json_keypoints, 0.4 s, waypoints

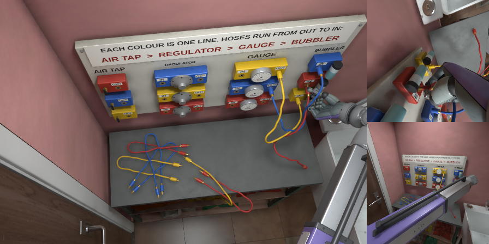R 731 -405 338, 90 44 -1, -1 0 -100, 0, tips 11 43 121, 15 66 123, 6 33 70, -8 29 64, -17 31 56. Base. Camera 327 128 1277, 38 -9 -92, -24 -97 0
{"arm": {"points": [623.1, -457.1, 339.2, 731.0, -404.5, 348.4, 730.9, -404.5, 328.4], "thumb": [10.8, 43.4, 121.1], "index": [15.2, 65.7, 122.7], "middle": [6.4, 33.0, 70.4], "ring": [-7.6, 28.6, 64.4], "little": [-16.6, 31.1, 56.4]}, "base": [0.0, 0.0, 0.000]}

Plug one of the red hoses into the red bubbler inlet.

{"arm": {"points": [636.1, -457.3, 348.2, 744.3, -405.3, 358.3, 744.3, -405.3, 337.7], "thumb": [20.4, 77.1, 99.7], "index": [22.7, 25.9, 105.6], "middle": [6.6, 32.5, 69.8], "ring": [-8.0, 28.5, 63.7], "little": [-16.0, 31.2, 57.5]}}
